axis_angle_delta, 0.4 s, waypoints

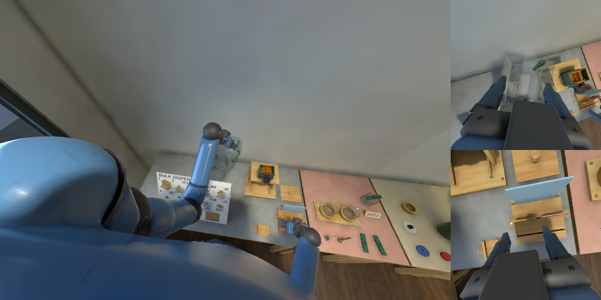R 404 -229 102, 40 11 -91, 26 -96 0, 69. L 579 214 385, 51 -10 -85, -20 -98 -1, 80. Base. Camera 99 30 1003, 56 23 -79, 39 -92 0

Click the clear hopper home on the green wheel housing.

right position: 0.0 0.0 0.0
left position: 0.7 -5.6 2.5; rotation: 0.03 0.00 -1.00 17.0; gripper: 8.5
base: 0.0 0.0 0.0
